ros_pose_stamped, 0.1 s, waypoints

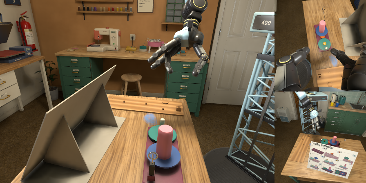R 557 -103 275, 46 42 -79, 67 -74 -1, 70, tips 0 -47 176, 30 124 157, 0 45 178, -30 125 157. Camera 1010 380 463, -43 -81 -40, -89 46 2
pose: {position: {x: 0.5567, y: -0.1031, z: 0.2749}, orientation: {x: -0.882, y: -0.339, z: -0.305, w: 0.120}}
gripper: {position: 0.0695}
thumb: {thumb_x: 0.0000, thumb_y: -0.0473, thumb_z: 0.1757}
index: {index_x: 0.0303, index_y: 0.1245, index_z: 0.1568}
middle: {middle_x: 0.0000, middle_y: 0.0455, middle_z: 0.1783}
ring: {ring_x: -0.0303, ring_y: 0.1246, ring_z: 0.1571}

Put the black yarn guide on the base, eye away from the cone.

finished: true
